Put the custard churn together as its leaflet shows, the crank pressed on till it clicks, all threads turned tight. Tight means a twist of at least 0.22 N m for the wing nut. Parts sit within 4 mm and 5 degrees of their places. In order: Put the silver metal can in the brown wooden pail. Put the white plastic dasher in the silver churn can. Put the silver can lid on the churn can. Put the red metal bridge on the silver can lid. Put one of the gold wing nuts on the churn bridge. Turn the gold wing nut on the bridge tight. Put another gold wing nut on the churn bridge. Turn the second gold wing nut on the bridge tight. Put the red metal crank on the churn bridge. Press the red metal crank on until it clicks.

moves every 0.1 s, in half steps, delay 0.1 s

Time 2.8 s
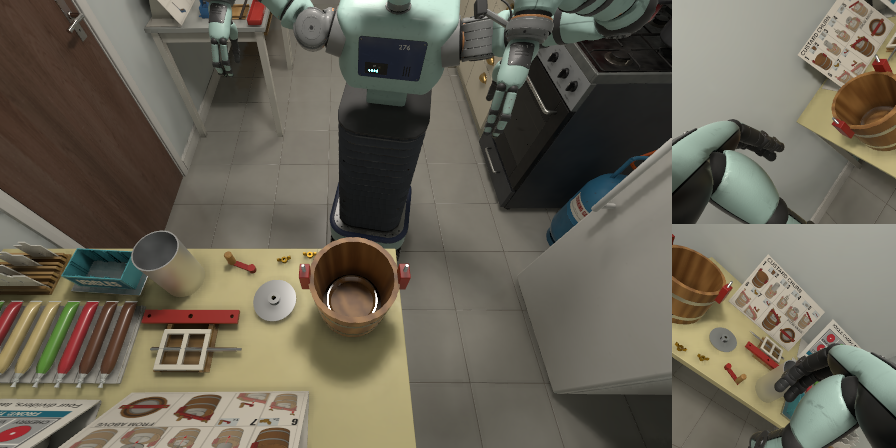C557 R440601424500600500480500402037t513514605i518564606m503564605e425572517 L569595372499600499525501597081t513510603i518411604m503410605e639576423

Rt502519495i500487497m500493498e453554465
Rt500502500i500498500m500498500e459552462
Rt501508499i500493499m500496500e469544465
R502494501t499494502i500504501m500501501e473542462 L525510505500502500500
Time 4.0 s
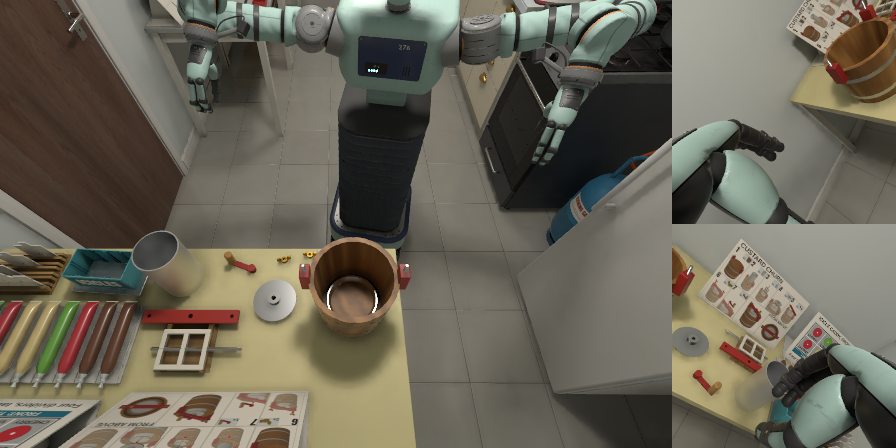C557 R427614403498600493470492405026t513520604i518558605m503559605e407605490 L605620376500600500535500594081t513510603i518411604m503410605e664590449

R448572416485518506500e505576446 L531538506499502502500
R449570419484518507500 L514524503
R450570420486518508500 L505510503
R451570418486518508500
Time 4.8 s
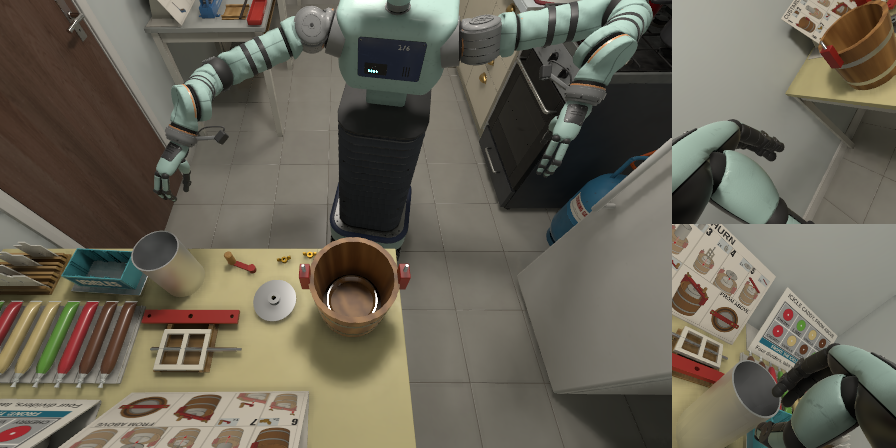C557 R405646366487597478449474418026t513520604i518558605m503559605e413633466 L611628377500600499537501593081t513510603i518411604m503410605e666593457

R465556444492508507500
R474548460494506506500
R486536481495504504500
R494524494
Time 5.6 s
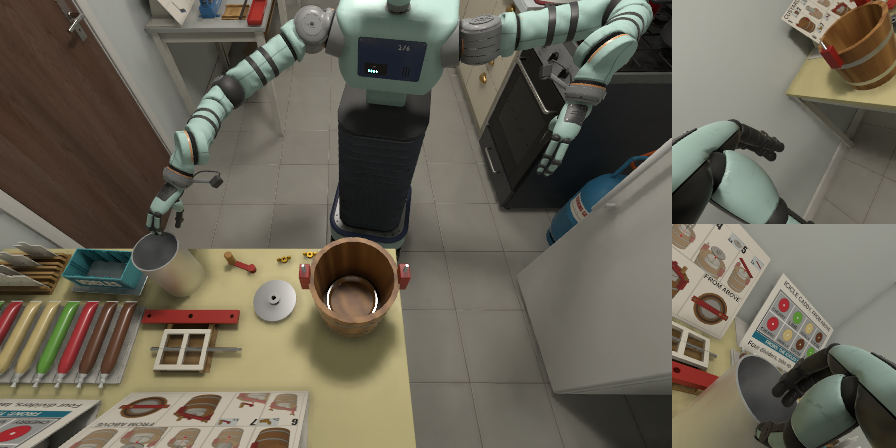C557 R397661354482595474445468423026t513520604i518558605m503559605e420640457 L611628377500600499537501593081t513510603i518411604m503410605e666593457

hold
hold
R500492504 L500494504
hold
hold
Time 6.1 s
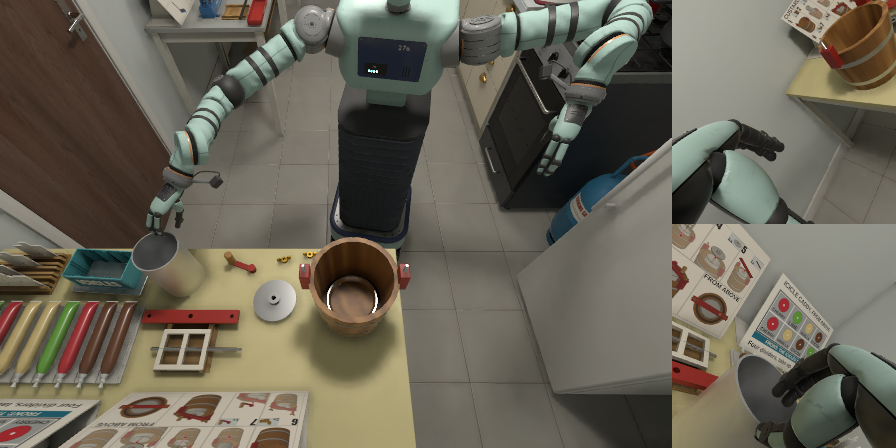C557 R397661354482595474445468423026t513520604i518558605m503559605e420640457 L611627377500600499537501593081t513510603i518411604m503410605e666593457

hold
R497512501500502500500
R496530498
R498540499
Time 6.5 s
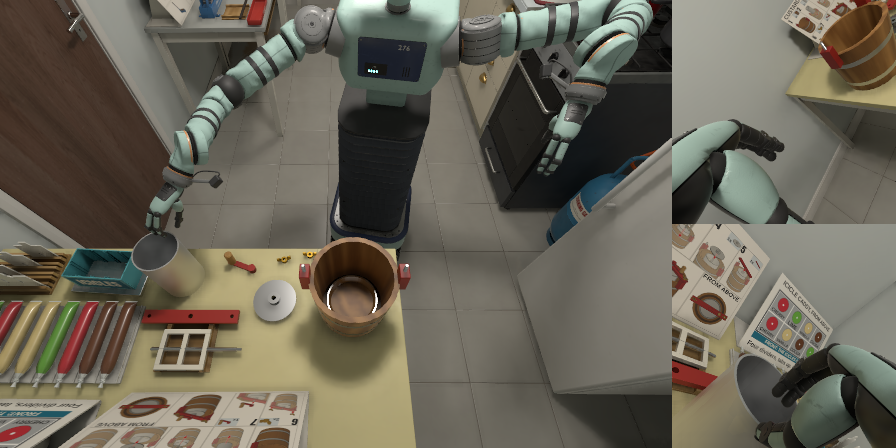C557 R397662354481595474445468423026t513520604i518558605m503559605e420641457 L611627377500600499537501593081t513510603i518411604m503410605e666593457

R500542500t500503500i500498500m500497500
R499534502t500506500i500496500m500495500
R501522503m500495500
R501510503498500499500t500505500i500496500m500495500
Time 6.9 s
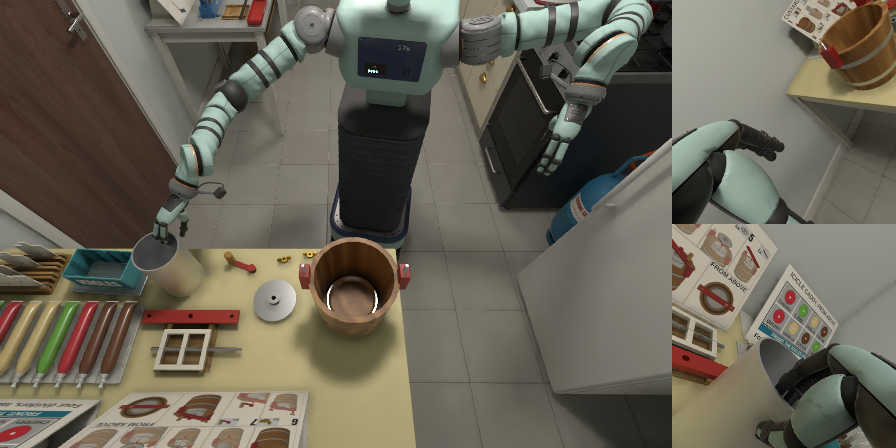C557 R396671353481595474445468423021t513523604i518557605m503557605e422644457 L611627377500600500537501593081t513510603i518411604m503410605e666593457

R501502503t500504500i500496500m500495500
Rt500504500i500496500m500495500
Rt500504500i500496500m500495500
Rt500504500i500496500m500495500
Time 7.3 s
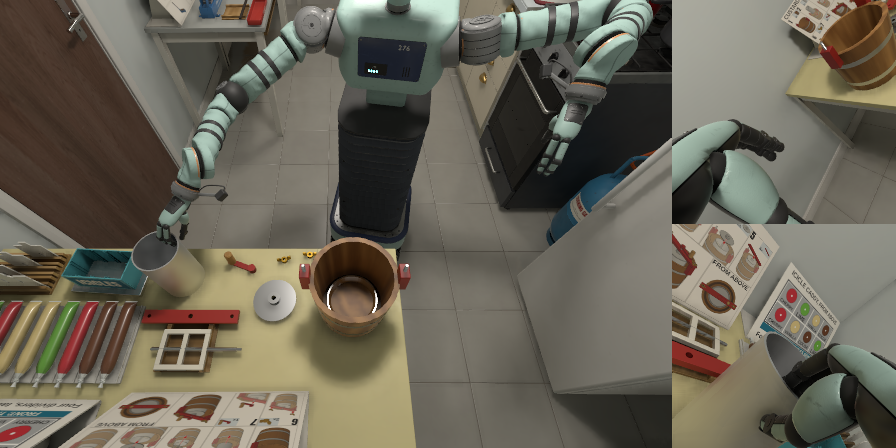C557 R396673353482595474444468423010t513528605i518552605m503550605e422645457 L611627377500600499537501593081t513510603i518411604m503410605e666593457

Rt500504500i500495500m500495500
Rt500505500i500495500m500495500
Rt499500500i500495500m500495500
Rt500499500i500495500m500500499
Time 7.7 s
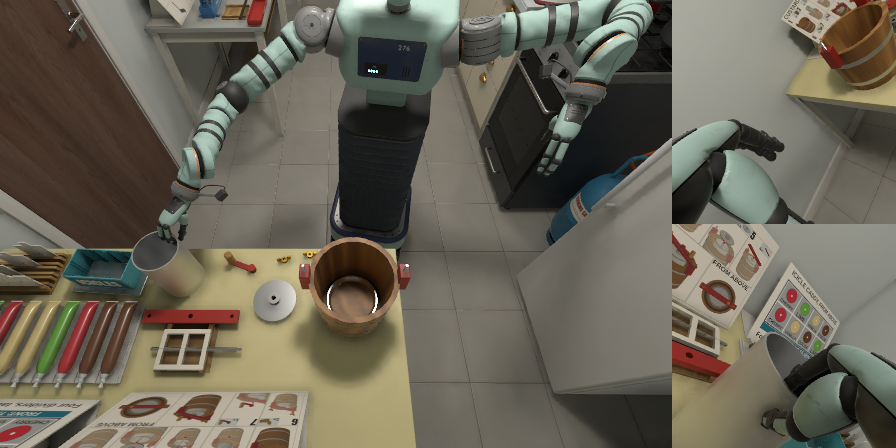C557 R396673353482595474444468423002t513532605i518547605m503545606e422645457 L611627377500600499537501593081t513510603i518411604m503410605e666593457

Rt501513495i499493497m500495497
Rt503525489i499487493m501492495
Rt504533482i498482489m501489494
Rt504531483
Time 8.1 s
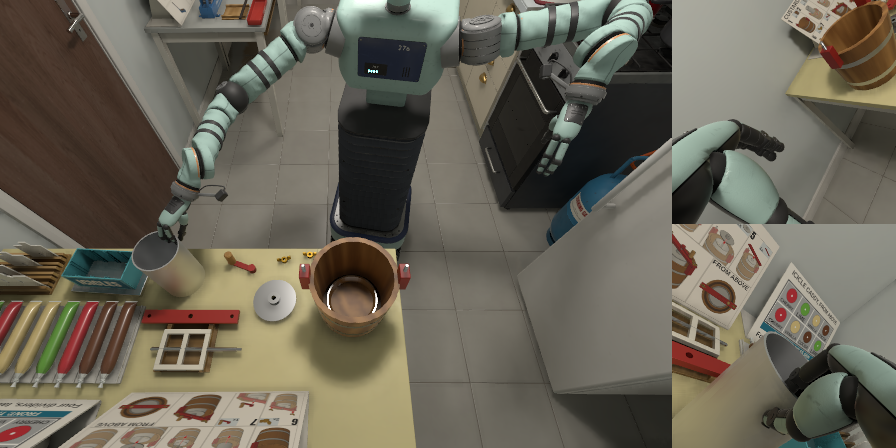C557 R396673353482595474444468423000t513533604i518544605m503544605e422645457 L611627377500600500537501593081t513510603i518411604m503410605e666593457

R501492503m500489494
R501488503
R501476503m497488494
R501464503
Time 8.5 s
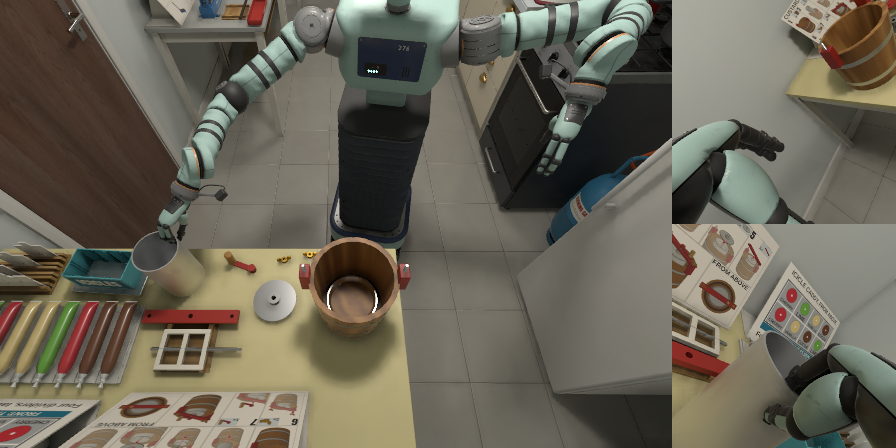C557 R396672353482595474444468423000t513535604i519544605m508544605e422645457 L611627377500600500537501593081t513510603i518411604m503410605e666593457

R503444504499498502500
R503424504499496502500t505529484m496487492
R503400504497494501500e490454492
R504388502497490501500t508528484i498484491m496484490
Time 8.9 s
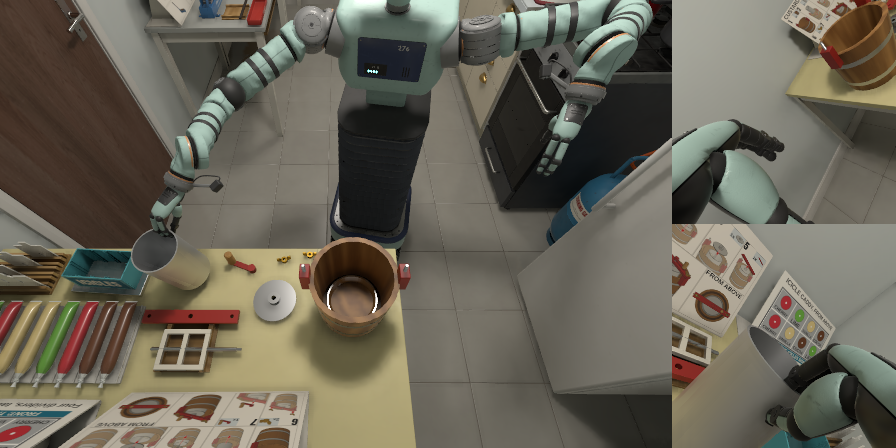C557 R396662353482595474446468422000t511535604i518543604m508546607e420641456 L611627377500600499537501593081t513510603i518411604m503410605e666593457

R511382501497488501500
R521384500499488502500
R540390497499488502500
R557398495497488501500
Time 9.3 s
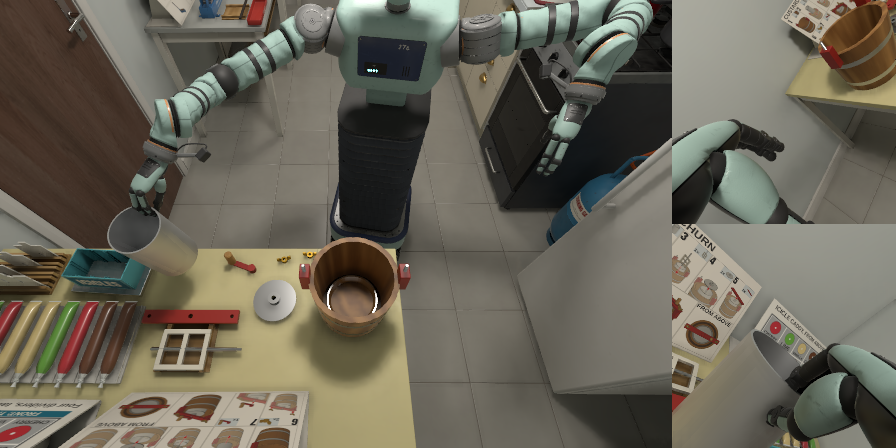C557 R399638353483595472452468418000t510535603i517544604m505546606e419630454 L611627377500600500537501593081t513510603i518411604m503410605e666592457

R577412492497486501500t509528485i499482491m500485491
R592426491497484501500
R598438488498484499500
R603446488498484499500t509528484m501487492
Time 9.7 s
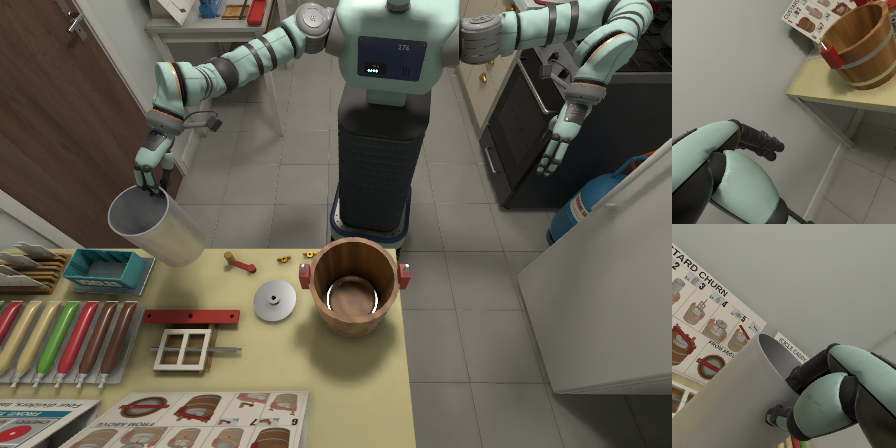C557 R415620350486594470461467414000t511535604i518544605m503545606e422623448 L611627377500600500537501593081t513510603i518411604m503410605e666592457

R607452488497484501500
R607456488497482501500
R610462487497482501500m499486491
R610466487496484500500
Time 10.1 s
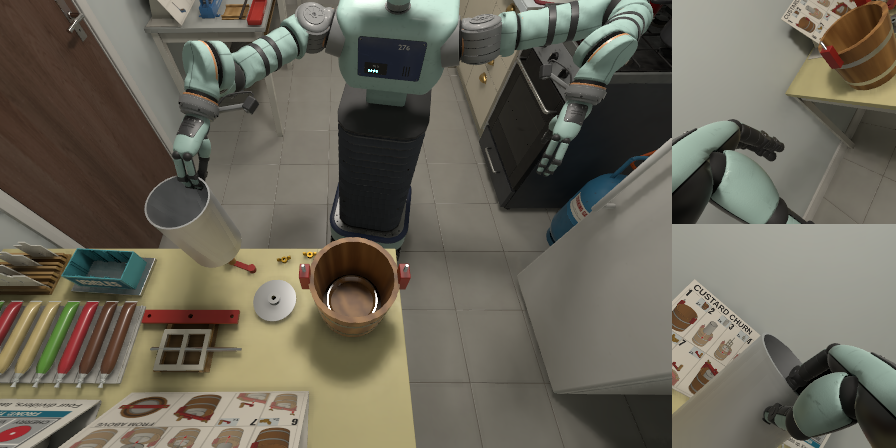C557 R438610347490594468472466410000t514535604i518545605m507544606e429619440 L611627377500600500537501593081t513510603i518411604m503410605e666592457

R610468487496484500500
R610470487497484501500m501488493
R610472487497484501500
R609472489496486498500i498481490m502490494e554476468
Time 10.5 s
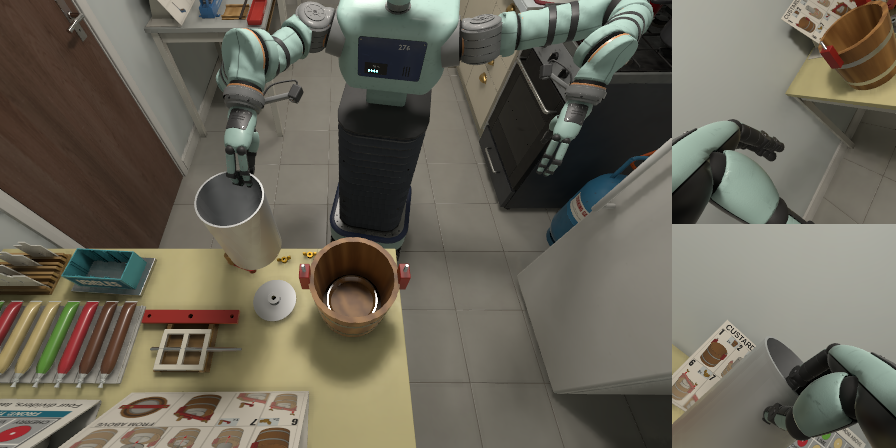C557 R462604343494594465484465408000t514535604i518545605m502544605e440615432 L611627377500600500537501593081t513510603i518411604m503410605e666592457

R609472489496486498500
R609476489497486501500t504528484
R602480490497488501500
R592486491496490500500
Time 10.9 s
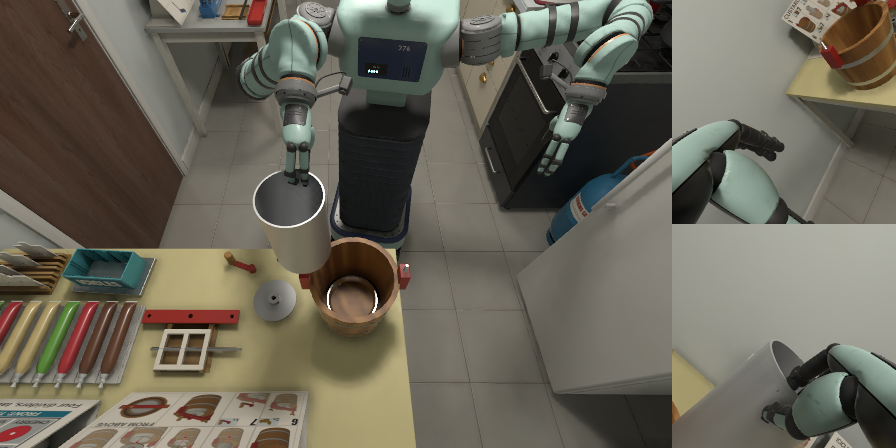C557 R487600339498593465493464407000t515535604i518545605m501543605e453610425 L611627377500600500537501593081t513510603i518411604m503410605e666592457

R576496494496492500500
R559508496t503528485
R535522499498496499500
R515534501498496499500
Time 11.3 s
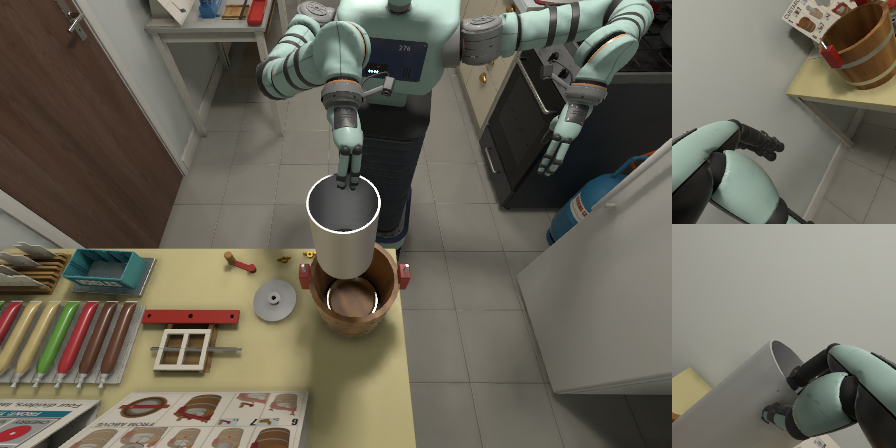C557 R505600336499593464499464407000t515535604i517545605m501543605e464608422 L612627377500600500537501593081t513510603i518411604m503410605e666592457

R503532504
R499520506
R497508505497498501500
Rt502528484i499480489m503490494
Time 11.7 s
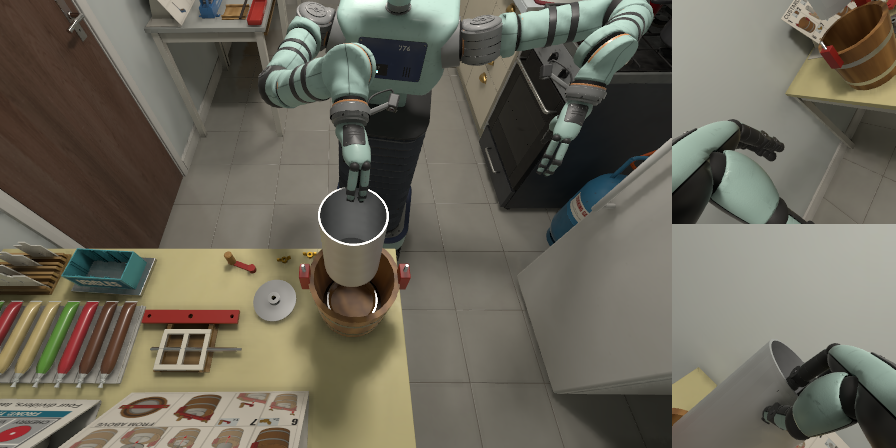C557 R507607336501593464500464407000t515535604i517545605m501543605e464613421 L611627377500600500537501593081t513510603i518411604m503410605e666592457

hold
hold
hold
hold
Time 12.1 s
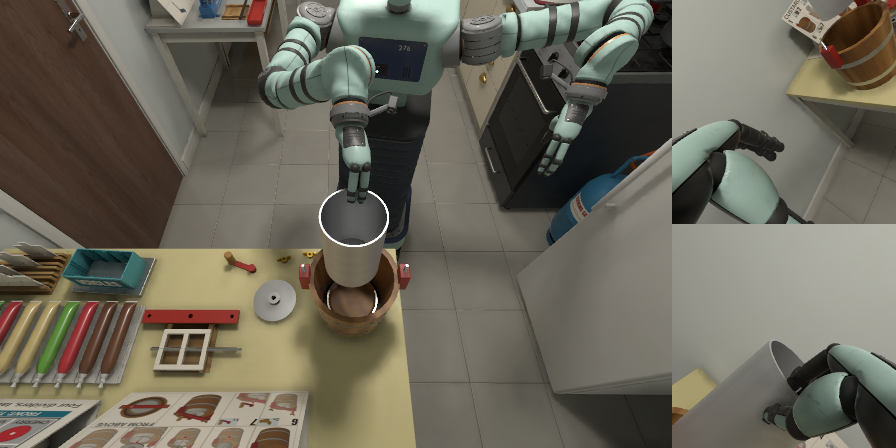C557 R507608336500593463501463407000t514535604i517545605m502543605e463613422 L612627377499600500537501593081t513510603i518411604m503410605e666592457

R497494505
Rt502528485
R497494505
hold
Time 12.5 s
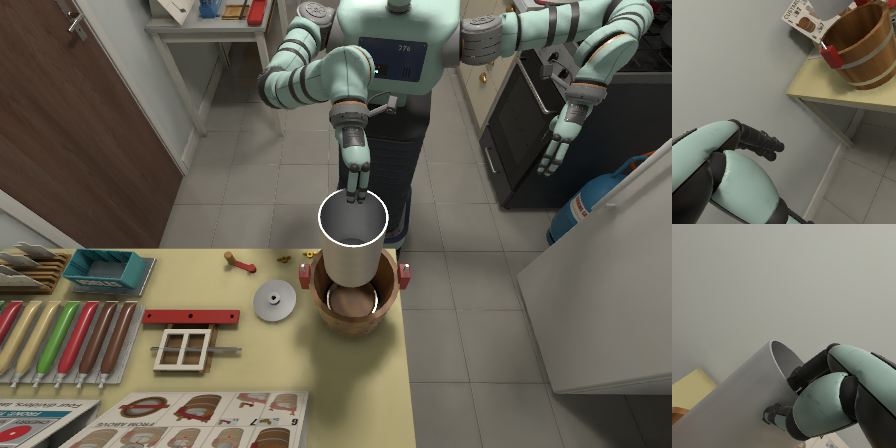C557 R507608336501593463501463407000t514535604i517545605m502543605e463613422 L612627377500600500537501593081t513510603i518411604m503410605e666592457

hold
R503512504496500500500
R507532504t501528485
R509556505495500502500
R505576503
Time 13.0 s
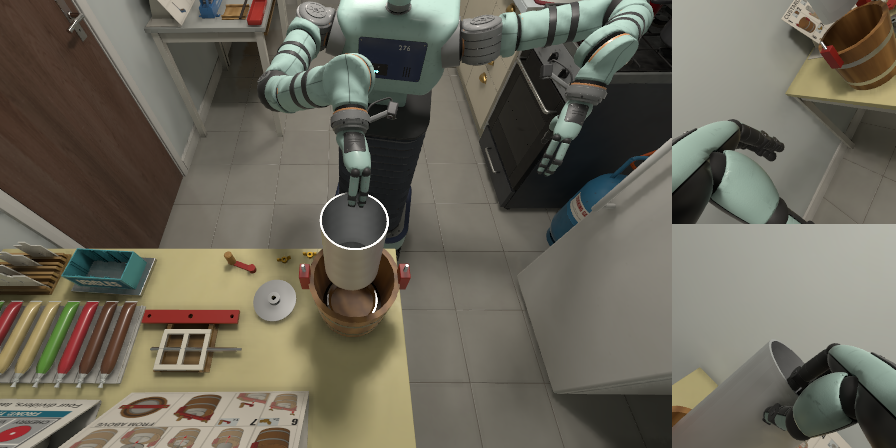C557 R508612336501593462501462408000t514535604i517545605m502543605e462616422 L612627377500600500537501593081t513510603i518411604m503410605e666592457

R503588504497500501500e486552508
R500592504
R497590505
R497588505
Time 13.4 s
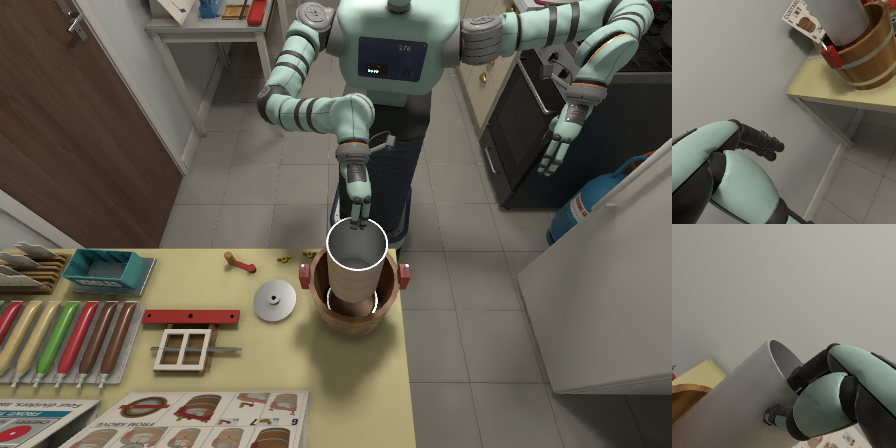C557 R509632335500592461501461408000t513535604i517545605m502543605e459628424 L612627377500600500537501593081t513510603i518411604m503410605e666592457

R500576504
R500560504
R500540504
R500526504t501528485m503488493
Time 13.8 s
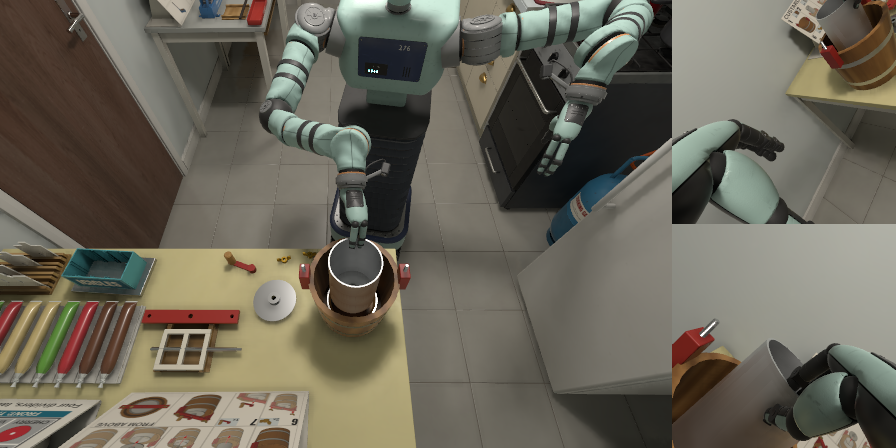C557 R509650336500592461501461408000t513534604i517545605m502543605e458639427 L612627377500600500537501593081t513510603i518411604m503410605e666592457

R498510504
hold
hold
hold
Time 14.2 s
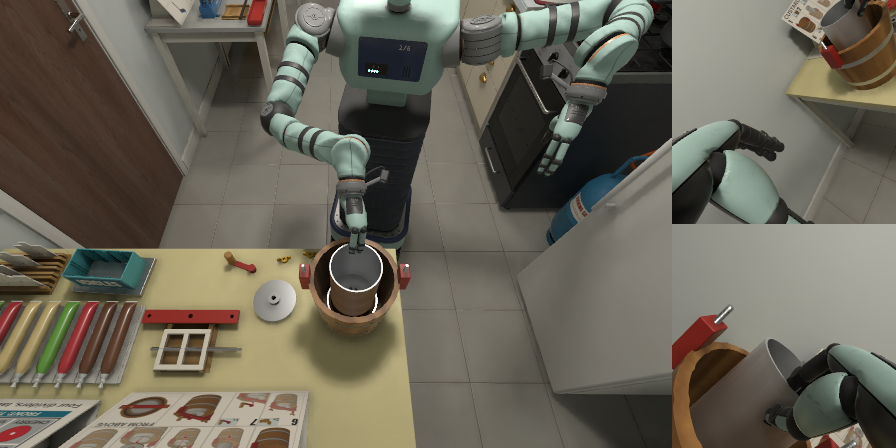C557 R509654336500592461501461408000t512535604i517545605m502544605e458641427 L612627377500600500537501593081t513510603i518411604m503410605e666592457

R496506507496500500500
R495518509493500501500e492512507
R495520509
R499516506496500498500
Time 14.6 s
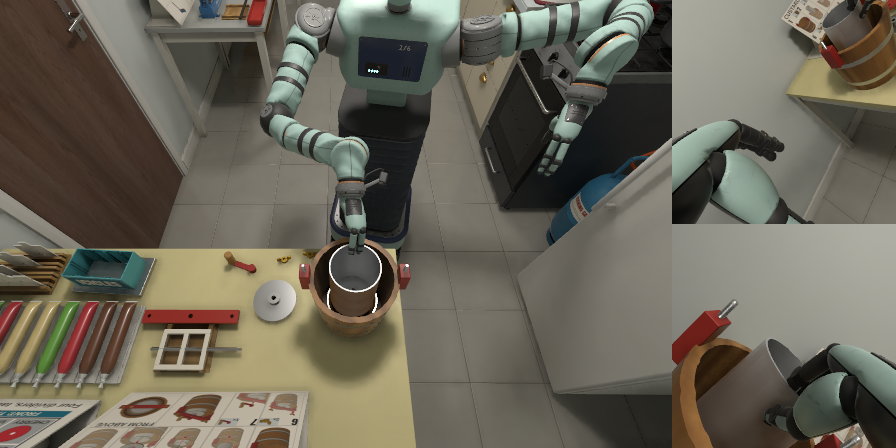C557 R508657336499591459501459409000t512534604i517545605m502544605e457642428 L612628377500600500537501593081t513510603i518411604m503410605e666592457

R500510504
R500506504
R498506504
R498506504t501527486m503487492
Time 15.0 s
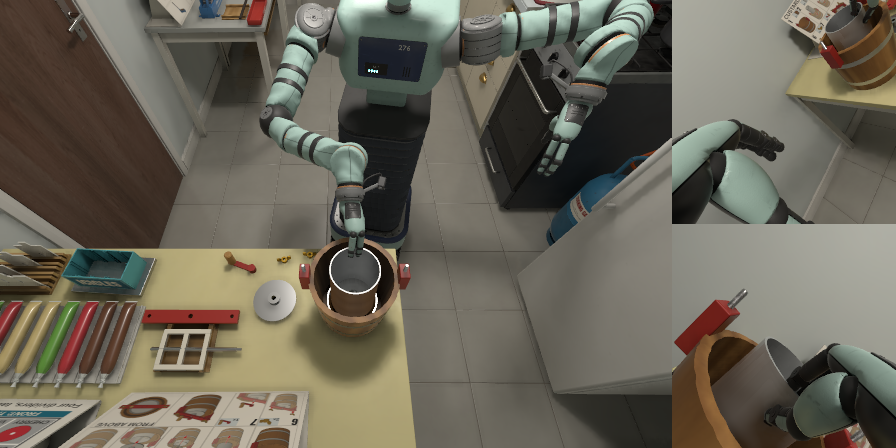C557 R508661336500591458501458409000t512534604i517545605m502544605e457645429 L612627377500600500537501593081t513510603i518411604m503410605e666592457

R498508504
R498512504
R498512504
R500512504
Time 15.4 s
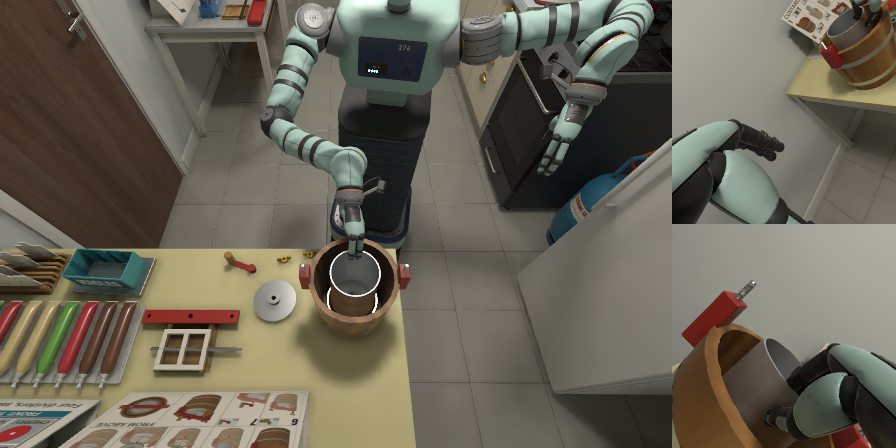C557 R508664336500591458501458409000t512534604i517544605m502544605e457646430 L612627377500600500537501593081t513510603i518411604m503410605e666592457

R500510504
R498506504
R498500504
R498496504
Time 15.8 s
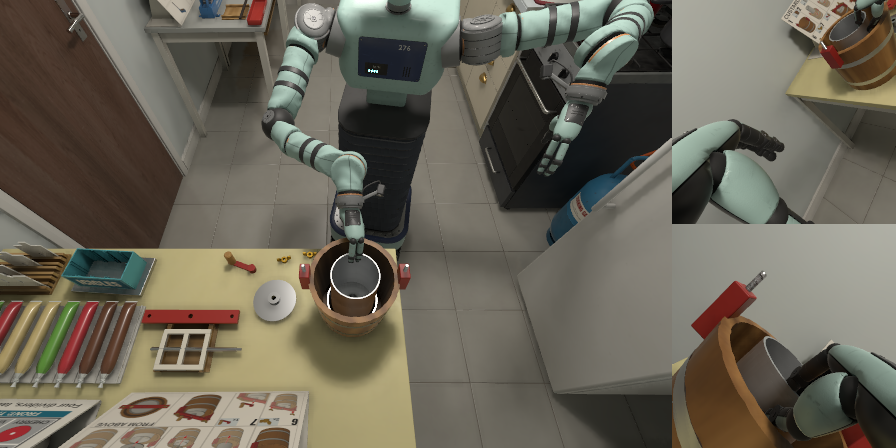C557 R508667336500591458501458409000t512534604i517544605m502544605e457648431 L612627377500600500537501593081t513510603i518411604m503410605e666592457

hold
hold
R498496504500500500500t500515494i500490496m502493496
R499496502t500499500i500499500m500499500
Ri500501500m500501500
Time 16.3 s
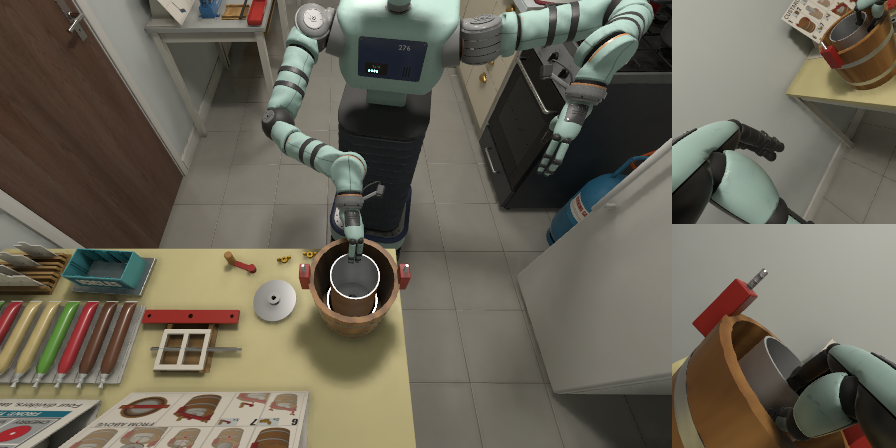C557 R508668336500591459501459409000t512534604i517545605m503544606e457648431 L612627377500600499537501593081t513510603i518411604m503410605e666592457

R499496502t500499500i500501500m499502500
Rt500499499i500502499m499502499
Rt500498500i500503500m499503500
Rt501493500i500508500m500509500
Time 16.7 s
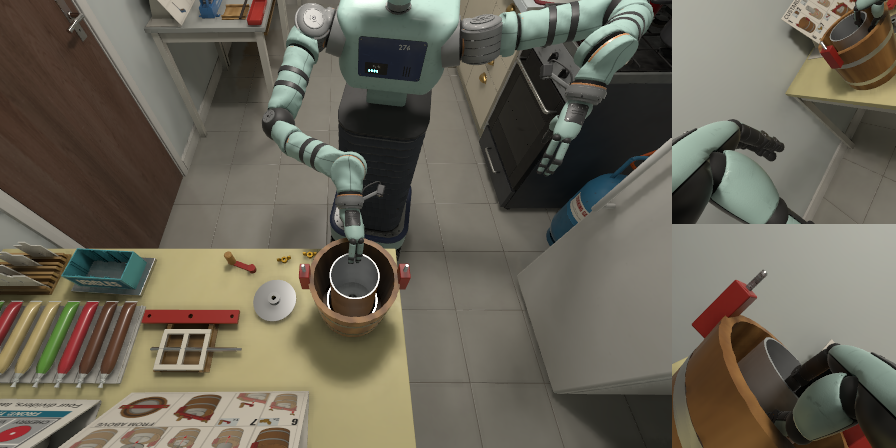C557 R508667336500591458501458409003t512531604i517547605m502546605e458648430 L612627377500600499537501593081t513510603i518411604m503410605e666592457

Rt501492500m501508500
Rt501491500
Rt501491501i501502501m501502500
R499500506t501490501m501500500
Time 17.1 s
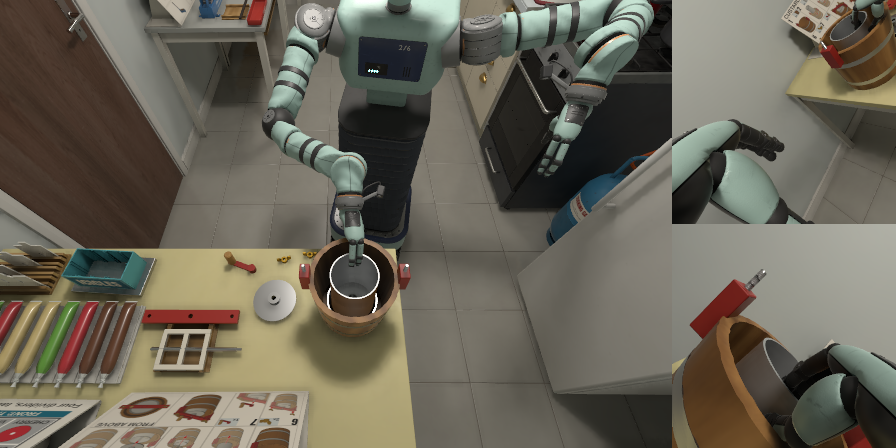C557 R508667336500591459501459409013t513528603i517554605m502554605e458648430 L612628377500600500537501593081t513510603i518411604m503410605e666592457

Rt501490501i501500500m501500500
Rt500490501
Rt500490501
hold
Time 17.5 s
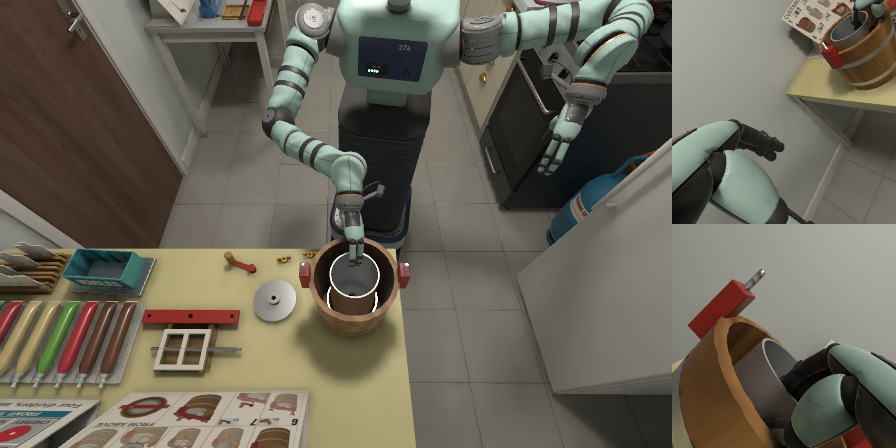C557 R508667336500591459501459409017t513525604i518554605m503554605e458647430 L612627377500600499537501593081t513510603i518411604m503410605e666592457

Rt500491501
R499490506
R499472506
R500440504
R500410504t500501500e498456483
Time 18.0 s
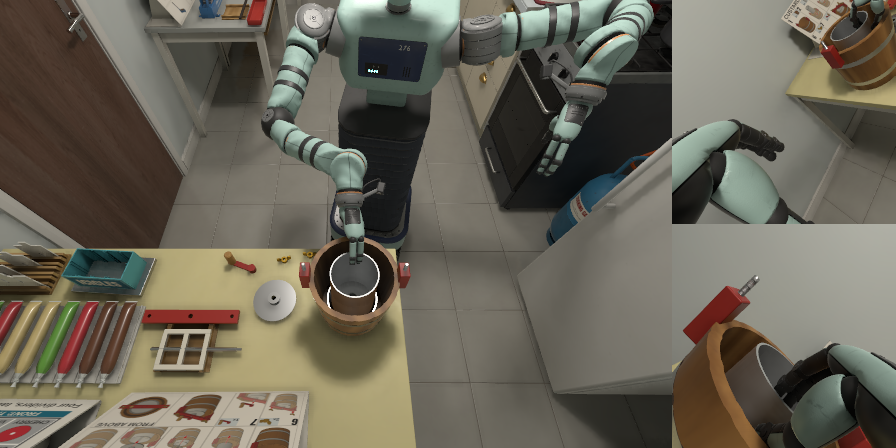C557 R508663336500591459501459409024t513518605i518554605m503554605e457647430 L611627377500600500537501593081t513510603i518411604m503410605e666592457

R498398504t500506500e499446481
R499396502t500507500e505446482
R499408502e509452484
R498426504
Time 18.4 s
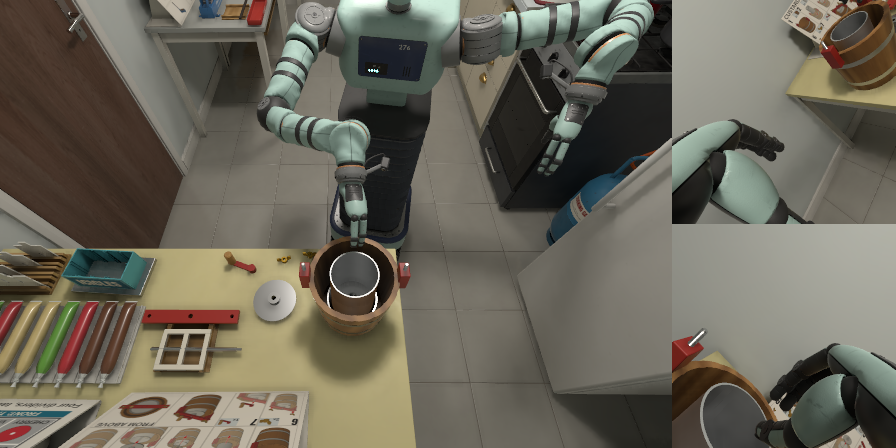C557 R508642336500591458501458409019t513523605i518554605m503554605e457636426 L612627377500600499537501593081t513510603i518411604m503410605e666592457

R498450504
R498476504
R499492502
hold
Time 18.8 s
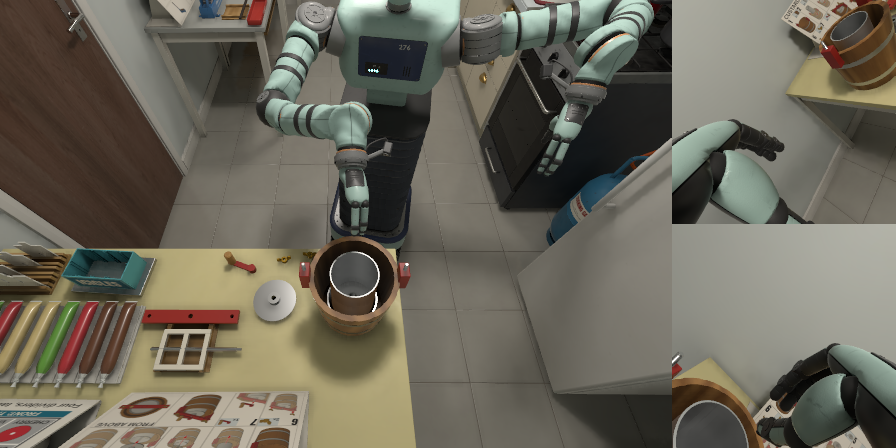C557 R508634336500591458501458409018t513524605i518554605m503554605e458631425 L612627377500600500537501593081t513510603i518411604m503410605e666592457

hold
B501498501
B503492505
B507484511
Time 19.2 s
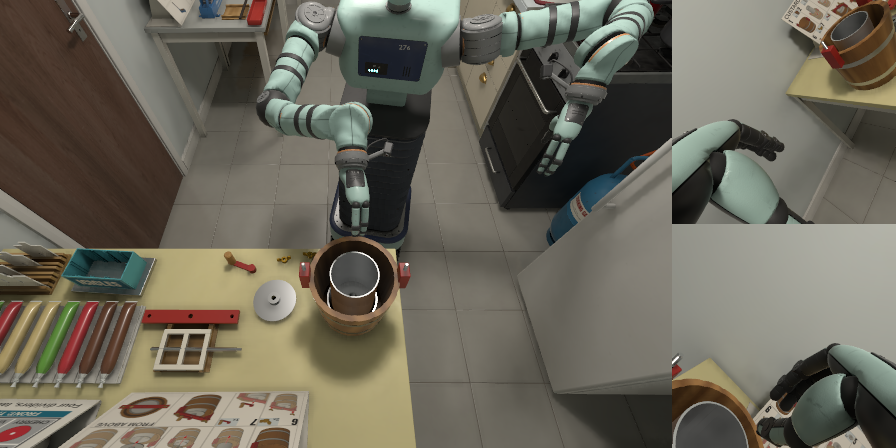C557 R509634336500591458501458409018t513524605i518554605m503554605e458631424 L612628377499600499536501593081t513510603i518411604m503410605e666592457

B511475517
B515467522
B518459527
B521453532
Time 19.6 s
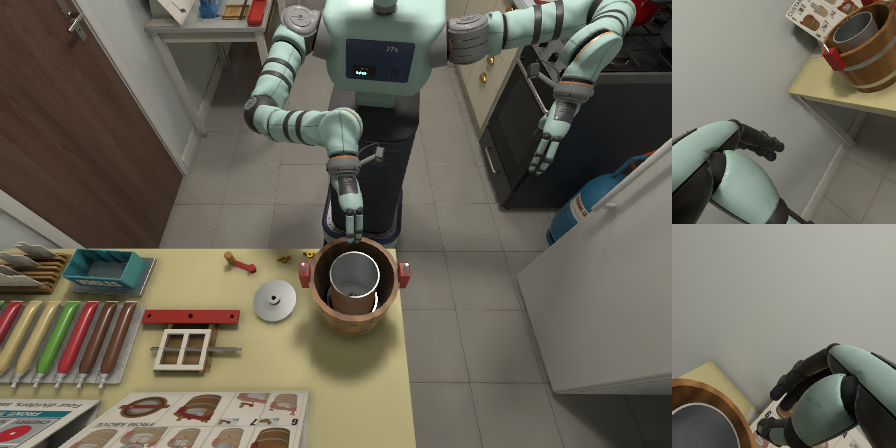C557 R505634331502591458506458409018t513524605i518554605m503554605e450631418 L605627379500600499531501595081t513510603i518411604m503410605e657592460

R498496504 B524448536
B526444538
B527441540
B528439542
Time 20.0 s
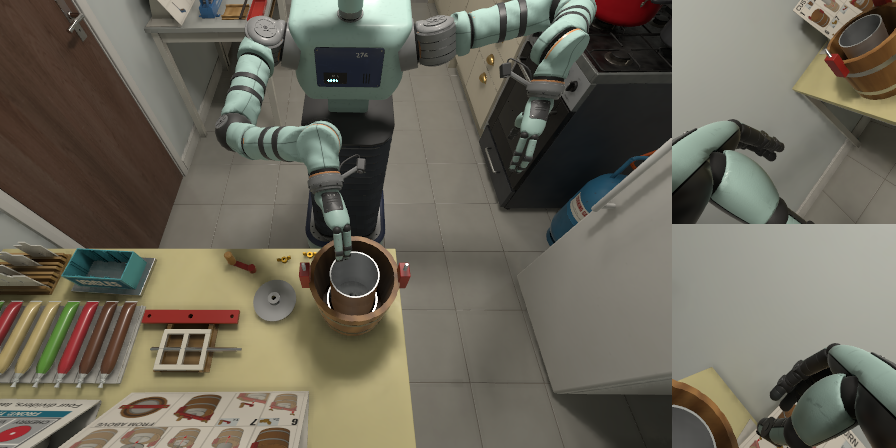C557 R499634322507591459516458411018t513524605i518554605m503554605e436631403 L594627380500600499520501598081t513510603i518411604m503410605e637592466

B529438542
B528438541
B527440541
B526444539
